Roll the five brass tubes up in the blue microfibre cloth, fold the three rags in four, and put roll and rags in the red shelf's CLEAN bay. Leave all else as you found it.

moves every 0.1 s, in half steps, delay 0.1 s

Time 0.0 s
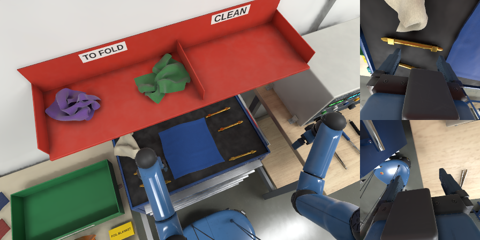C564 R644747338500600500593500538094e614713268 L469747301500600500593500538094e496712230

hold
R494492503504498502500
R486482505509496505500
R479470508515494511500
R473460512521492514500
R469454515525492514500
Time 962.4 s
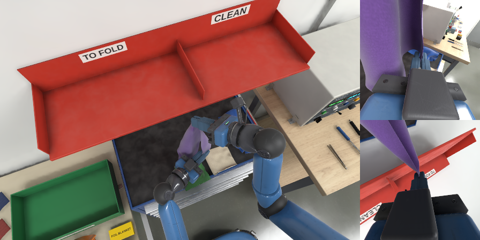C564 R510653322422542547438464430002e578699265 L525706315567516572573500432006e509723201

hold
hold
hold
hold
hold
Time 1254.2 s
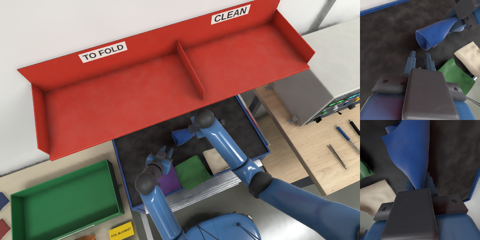C564 R517740350493598521470478593023e574707282 L485731324526562574594500466024e505728218

hold
R504496496502500502492
R505494490504500502500
R507490485506500501500
R509488483506500501500
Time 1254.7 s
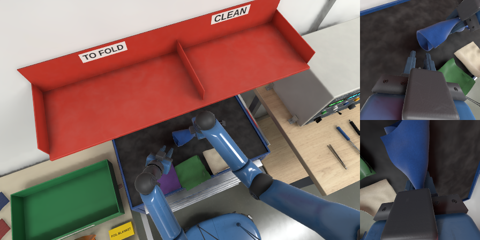C564 R518739349492597523470476592023e575708281 L485731324526562574594500466024e505728218

R511486483506500501500
R511486483506500501500
R511484485506500501500
R511484485506500501492
R509486489506500501500
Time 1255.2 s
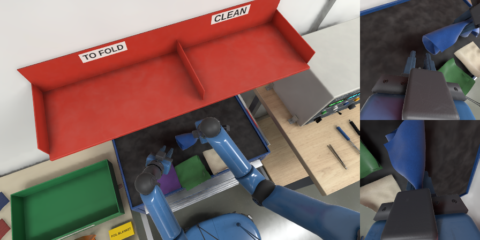C564 R521735344490595529470469590017e578712276 L485731324526562574594500466024e505728218

R507490491504500502492
R504494496
hold
hold
hold
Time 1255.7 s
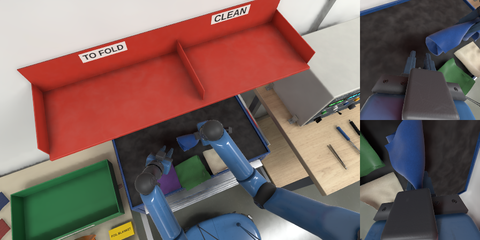C564 R522734343489594531470467590017e579714274 L485731324526562574594500466024e505728218

hold
hold
hold
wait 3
R506492497502500500500
R514486495
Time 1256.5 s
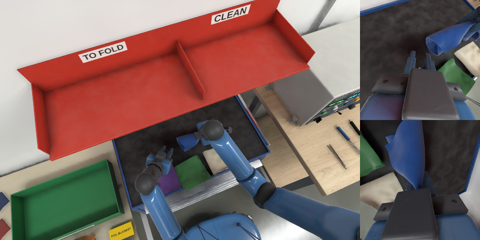C564 R522734343489594531470467590017e579714274 L485731324526562574594500466024e505728218

R519480492504500502500
R523476492506500501500
R527478492506500499500
R528478494504500500500
R530482495504500502500
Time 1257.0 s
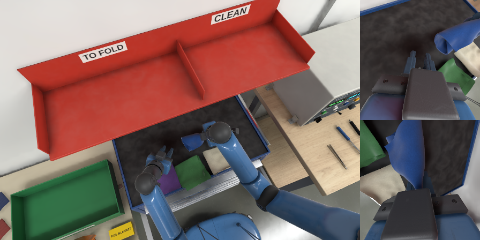C564 R528728341489593535471463588017e582716272 L485731324526562574594500466024e505728218

R532484495504498502500
R532484497504498502500
R532486497504500502500
R534486495506500501500
R532486495
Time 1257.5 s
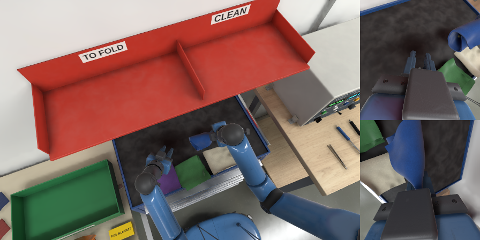C564 R537724340486591539471459586017e587719270 L485731324526562574594500466024e505728218

R526488498504498500500
R518490498
R510494499
hold
hold
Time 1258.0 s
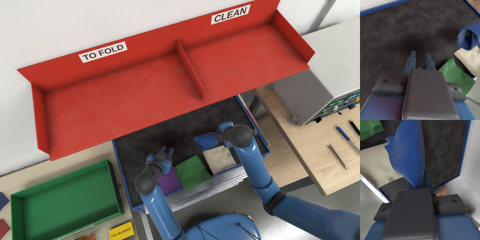C564 R542722340486590541470457585017e590720269 L485731324526562574594500466024e505728218

R500498498
hold
hold
hold
R502498498
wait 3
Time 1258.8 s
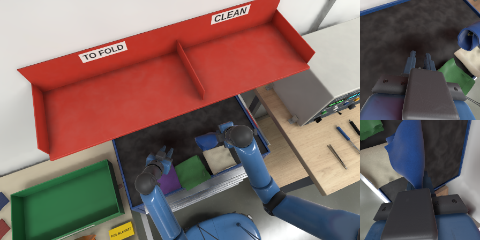C564 R542722339486590541470457585017e590721268 L485731324526562574594500466024e505728218

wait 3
R500498500
hold
R498498502 B498500500
R499498506 B497500500
R499498506 B496500500
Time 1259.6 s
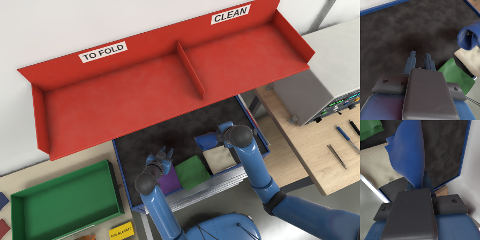C564 R542722340486590541470457585017e590720268 L485731324526562574594500466024e506728217

R499498508 B495500500
R497498510 B493500500
R495498512 B492500500
R495496514 B492500500
R493496517 B491500500
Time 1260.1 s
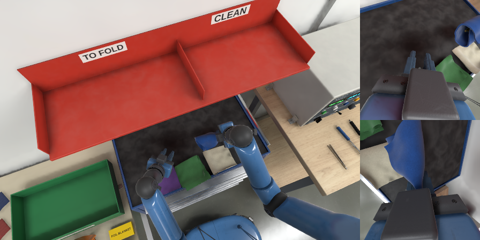C564 R542722340486590541470457585017e590719267 L486731320526562574594500467024e507728214

R494498519 B489500500
R494498521 B488500500
R494496521502500502500 B488500500
R492498523 B487500500
R492498525 B486500499
